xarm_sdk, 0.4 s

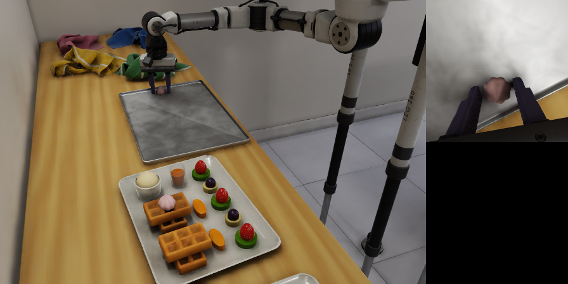R 759 -276 19, 0 -1 -100, 98 -18 0, 42. Base. Camera 799 929 583, -15 -82 -55, -98 19 -2
arm.set_servo_cartesian([759.4, -276.4, 19.3, -179.9, 0.3, 79.6])
arm.set_gripper_position(323)
base.move(0.0, 0.0, 0.0)

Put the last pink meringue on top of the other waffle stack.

arm.set_servo_cartesian([759.5, -276.4, 19.4, -179.9, 0.3, 79.6])
arm.set_gripper_position(256)
base.move(-0.1, 0.0, 0.0)
